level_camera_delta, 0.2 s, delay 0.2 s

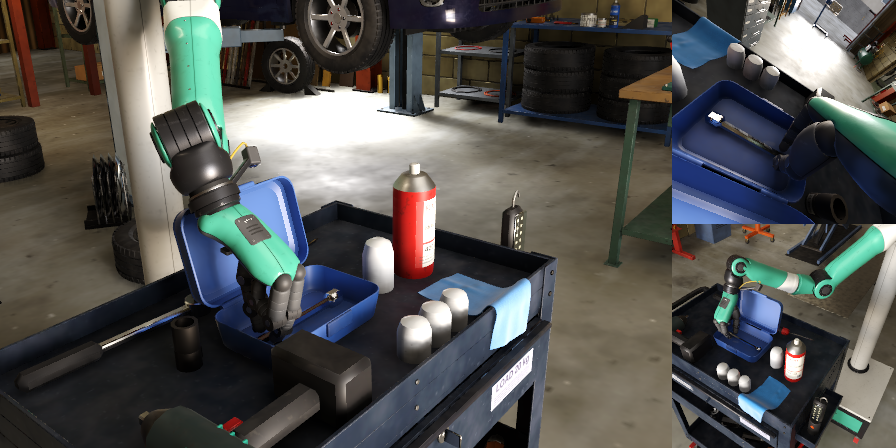R -103 456 780, -8 99 9, 74 12 -66, 3, tips 25 41 153, 24 73 155, 9 56 78. Camera 1476, -1 37 93, 100 3 0

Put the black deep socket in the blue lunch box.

R500500500500500500507t497496500i499507500m500498511
